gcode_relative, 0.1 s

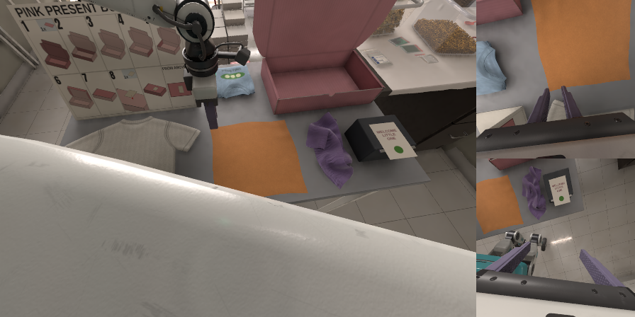R 291 -331 1101, 0 0 -100, 0 -100 0, 128. L 442 177 867, 0 0 -100, -93 -37 0, 30. Base. Head 15 62. Camera 132 17 1264, 45 12 -88, 26 -97 0

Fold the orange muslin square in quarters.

T2 G91 G1 X0.2 Y0.8 Z-1.3 A0.0 B-0.1 C0.4 S30.2
